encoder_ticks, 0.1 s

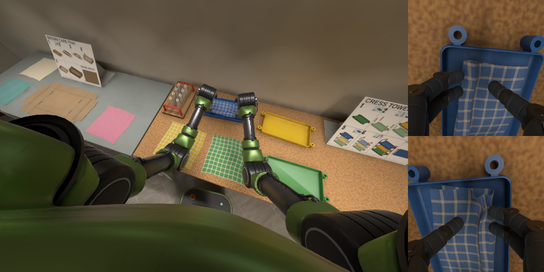R joints -15 23 85 -14 -62 -162, 685 -84 61, 14 0 -99, -99 2 -14, 31, tips 0 -25 145, 12 24 147, -12 23 146. L joints -13 23 86 -11 -62 -166, 689 109 63, 15 0 -99, 99 0 15, 31, tips 0 24 146, 12 -24 147, -12 -24 147. Torso joints 638. Base. Camera 97 14 775, 45 10 -89, 22 -97 0
1872,2312,3020,1891,1343,202,31,0,-25,145,12,24,147,-12,23,146,1905,2307,3029,1925,1347,155,31,0,24,146,12,-24,147,-12,-24,147,638,0,0,2048

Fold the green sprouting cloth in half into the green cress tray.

1874,2338,3022,1905,1276,186,32,0,-25,145,12,24,147,-12,23,146,1908,2333,3034,1938,1277,149,31,0,25,146,12,-24,147,-12,-24,147,638,0,0,2048
